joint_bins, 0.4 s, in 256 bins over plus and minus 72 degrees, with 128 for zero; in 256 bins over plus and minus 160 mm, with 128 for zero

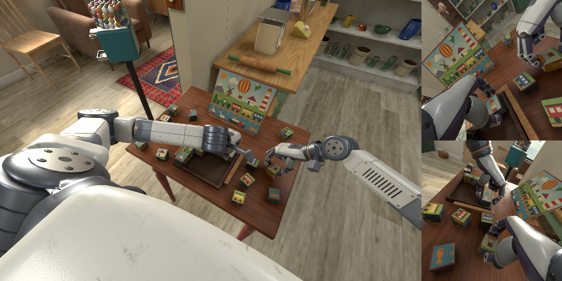R joints 61 29 -83 85 94 -51 -24, 494 0 38, -25 7 -97, 27 96 0, 33, tips 15 22 124, 24 70 125, 7 70 125, -10 40 59, -21 40 54. L joints 39 49 -68 123 18 -77 72, 469 170 44, 0 0 -100, -100 -1 0, 48, tips 15 -15 125, 24 -78 125, 6 -78 125, -10 -42 63, -22 -40 57. Torso joints 686. Camera 112 39 628, 50 31 -81, 53 -85 0

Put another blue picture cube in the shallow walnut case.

136 130 126 140 122 130 151 49 128 128 128 128 128 128 128 128 128 128 129 127 128 129 127 132 130 131 133 134 123 126 124 128 128 128 128 128 128 128 128 128 128 129 130 129 128 129 128
